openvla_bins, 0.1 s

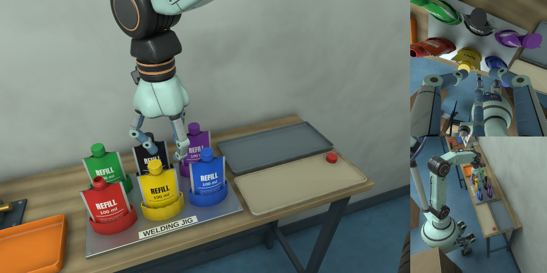R -70 19 520, 4 80 60, 99 -11 7, 44, tips 0 -30 146, 26 15 147, -26 15 147. Camera 523, -4 -79 -61

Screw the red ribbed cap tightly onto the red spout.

146 123 132 127 108 113 80 128 128 128 128 128 128 128 128 128
